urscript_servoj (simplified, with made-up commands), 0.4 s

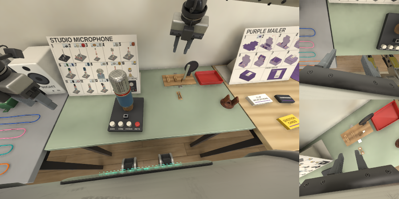R joints 110 40 -102 96 -88 83 -106, 515 -182 251, 25 -4 -97, -31 -95 -4, 34. L joints 112 83 -107 125 95 -93 27, 330 340 191, 0 0 -100, -26 -97 0, 76. Torso joints 374. Base. Head -6 55. Camera 112 -8 476, 57 -6 -82, -11 -99 0
right: servoj([1.9230, 0.6901, -1.7757, 1.6682, -1.5334, 1.4529, -1.8520])
right: rq_move(176)
left: servoj([1.9594, 1.4568, -1.8602, 2.1877, 1.6586, -1.6226, 0.4626])
left: rq_move(80)
set_torso([0.374])
set_base([0.000, 0.000, 0.0000])
set_head([-0.1052, 0.9599])

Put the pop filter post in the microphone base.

right: servoj([1.8040, 0.8450, -1.8580, 1.6263, -1.6766, 1.2218, -2.2583])
left: servoj([1.9614, 1.4566, -1.8584, 2.1871, 1.6608, -1.6262, 0.4624])
set_torso([0.373])
